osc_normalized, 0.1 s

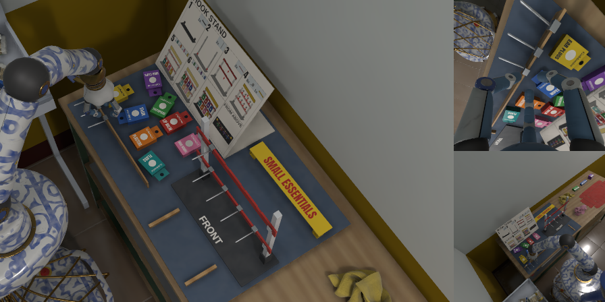R 463 227 89, 7 0 -100, 100 1 7, 32, tips 0 -24 147, 21 12 147, -20 12 147. Base. Camera 158 -778 1674, 30 38 -87, 84 -54 5

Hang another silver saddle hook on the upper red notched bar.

[0.000, 0.000, 0.000, 0.000, 0.000, 0.000, 0.55, 0.000, 0.000, 0.000, 0.000, 0.000, 0.000, 0.000, 0.000, 0.000, 0.000, 0.000, 0.000]
